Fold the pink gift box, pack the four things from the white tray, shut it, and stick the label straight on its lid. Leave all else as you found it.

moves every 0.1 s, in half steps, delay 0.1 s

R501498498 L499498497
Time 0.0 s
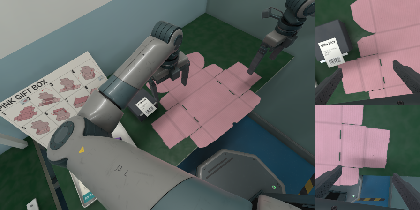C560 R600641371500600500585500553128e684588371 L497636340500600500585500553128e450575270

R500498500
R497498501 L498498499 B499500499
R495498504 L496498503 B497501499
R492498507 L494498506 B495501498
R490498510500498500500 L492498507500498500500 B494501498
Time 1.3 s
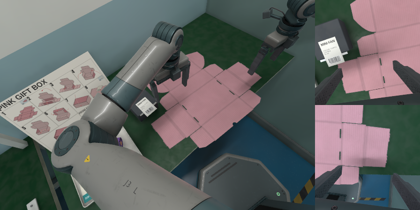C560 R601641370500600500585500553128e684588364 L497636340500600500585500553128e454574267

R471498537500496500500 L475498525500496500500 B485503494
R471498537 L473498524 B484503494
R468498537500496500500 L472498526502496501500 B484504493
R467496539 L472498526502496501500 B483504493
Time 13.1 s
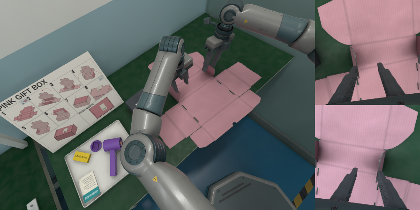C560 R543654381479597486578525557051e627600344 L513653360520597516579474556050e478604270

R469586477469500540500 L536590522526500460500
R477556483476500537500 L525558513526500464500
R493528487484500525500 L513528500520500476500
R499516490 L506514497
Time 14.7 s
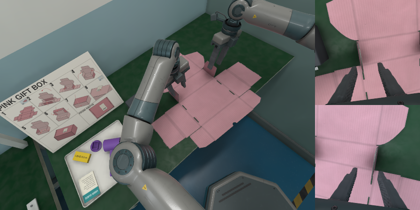C560 R558649385486599491580517557052e640596348 L505649347514598510580483557052e468601261

R648508478508500489540e633524510 L471508352491500513540
R646530481507500488540 L469530356490500510540
R637554494506500489524 L460554367490500510527
R625572504506500489500 L454572384491500509500
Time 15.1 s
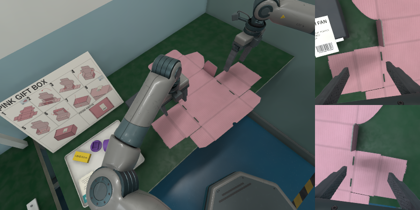C560 R582652383493600496581509558116e662600349 L499652324507600506581491558116e458603246

R601574511 L455576407492500507500
R576564511501500494500 L462564432
R545540509 L477542458496500503500
hold
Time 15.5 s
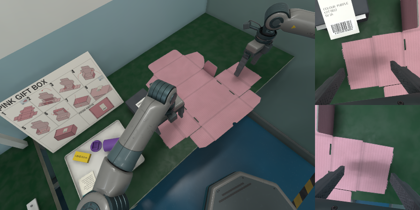C560 R595663385496600497581505558116e673605347 L493663312504600503581495558116e453608234

R509506500501500498500 L496506491
R503500499
hold
hold
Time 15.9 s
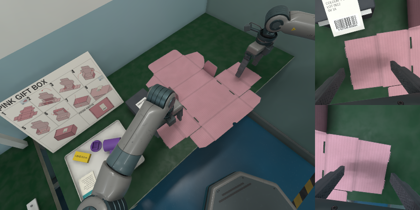C560 R596664385497600498581504558116e674605347 L492664311503600503581496558116e452608234

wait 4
R498526499 L501528498
R498552499 L501552498
R498560499 L499560497
R499544497 L501544498
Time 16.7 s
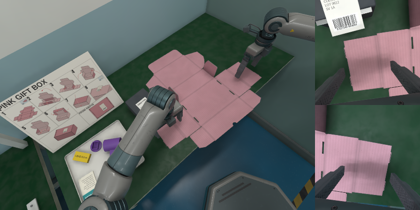C560 R596669385497600497581504558116e673608347 L492669311503600502581496558116e453612233

R492522493 L507522504
R489508487 L514508508
R488500489 L516500509
R491498491 L512498507
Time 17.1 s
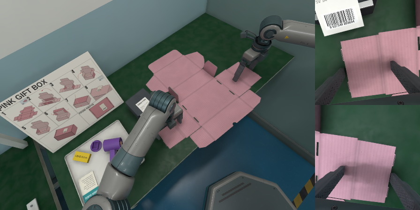C560 R595673384497600498582503558116e672610347 L493673311503600502581497558116e453613234

R492492493 L509492505
R492482493 L509482505
R491464491 L512464507
R486444488 L518444510e502472517
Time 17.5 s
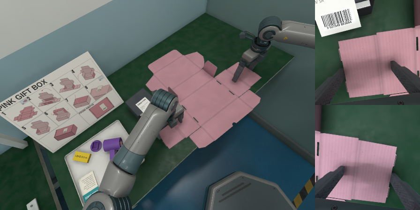C560 R595672384498600498582502558117e672609347 L493672311502600501581498559117e454612235

R475428480 L529428518
R460420469498498504500 L544420528
R443426458 L559424539
R430436449497498505500 L574434549506502494500
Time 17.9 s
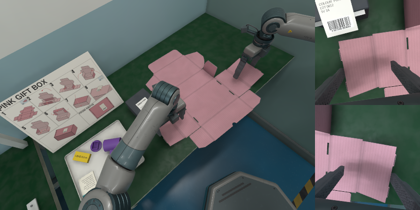C560 R592661382499600499582502558118e669603348 L496661314501600501581499559118e455606241

R421452444491498513500 L581450555510502485500
R417470439482498524500 L587470558518502476500
R417496439475498534500 L587496558523500465500
R417522439470498543500 L585522557530500457500
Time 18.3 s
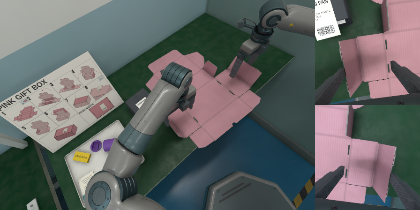C560 R581651374494600496581507558117e663601349 L507651322506600505581493558116e460603249

R428550448466498545500 L574550549532502454500
R447572463464500546500 L555572537533500452500
R472580480466502541500 L530582521528500456500
R482548488475502539500 L519546515527500462500
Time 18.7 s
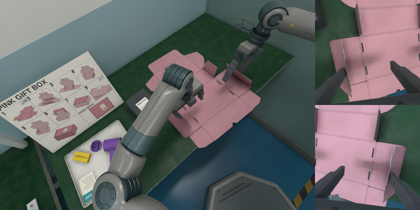C560 R570658367474594480577533555116e665612347 L518658329527594519577467555116e459616243

R493512487486500526500 L511512501520500476500
R502502492493500512500 L506502494510500490500e491512475
R520486509504500493500 L483486484494500506500
R543472530514500478470 L458470468484500521470
